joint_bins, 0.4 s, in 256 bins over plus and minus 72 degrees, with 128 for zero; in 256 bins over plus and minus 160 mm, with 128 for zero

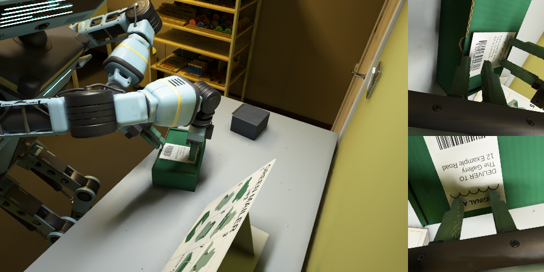R joints 137 7 -116 61 -60 81 51, 601 -52 85, -10 1 -100, 6 100 0, 36. L joints 145 2 -113 114 -119 76 27, 490 -45 100, 68 -4 -73, 73 -4 68, 16. Torso joints 339. Base. Camera 659 -756 705, -3 79 -62, 99 10 7

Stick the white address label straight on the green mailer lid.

136 132 126 142 132 125 135 83 139 151 135 149 149 125 111 130 127 128 128 128
